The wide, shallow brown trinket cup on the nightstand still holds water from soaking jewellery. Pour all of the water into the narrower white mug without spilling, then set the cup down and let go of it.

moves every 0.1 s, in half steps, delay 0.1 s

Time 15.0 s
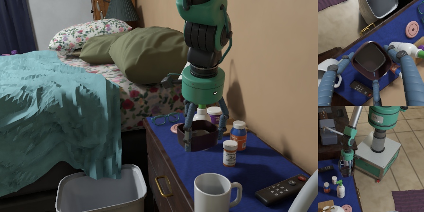C520 R523580409499597525459477588101e487419309

R531484431
R523492438
R520496451
R514498467
R510500479
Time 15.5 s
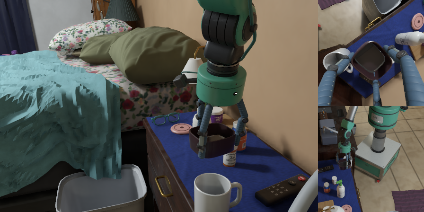C520 R530577393499597525460477589101e490410300

hold
hold
R500498500
hold
hold
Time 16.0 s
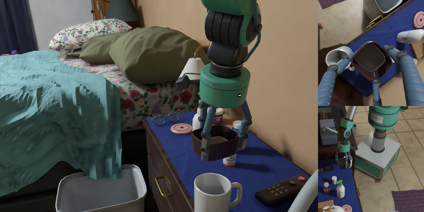C520 R531577392499597524460477589101e491409299

hold
R504496485500502500500
R510494469499502498500
R520490448498502494500
R528488430497500488500
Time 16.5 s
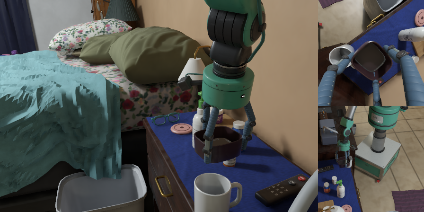C520 R532576387500597524460478589101e492408297

R533488417495502482500
R536492413493502476500
R531498424492502474500
R523500441493502476500
R519502456493502476500
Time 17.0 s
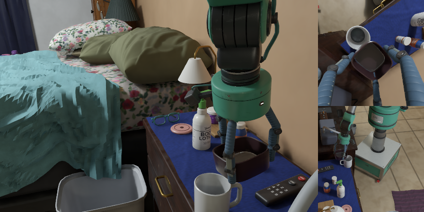C520 R541574367517596521458488590101e490400289

R511502471492500474500
R505496482493500471500
R503492493493502468500
R502490499493502468500
R501492502493500468500
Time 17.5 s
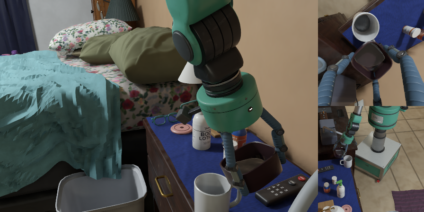C520 R543574362540591515458504591100e482402286

R499498503493500468500
R498500504494500470500
R498500504497500473500
R498498501497500478500
R497498499497500481500
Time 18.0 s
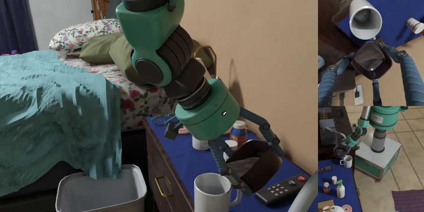C520 R543574362562578510461519590100e471411287

R497498502495500482500
R494498502495500482500
R494496502497500481500
R496494501497500481500
R494496502497500481500
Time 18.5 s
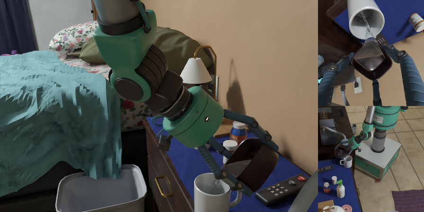C520 R542574362573568507465528589100e467416290

R494496502495500479500
R492496503495498479500
R491496501495500479500
R491496501494500477500
R488494503495500475500
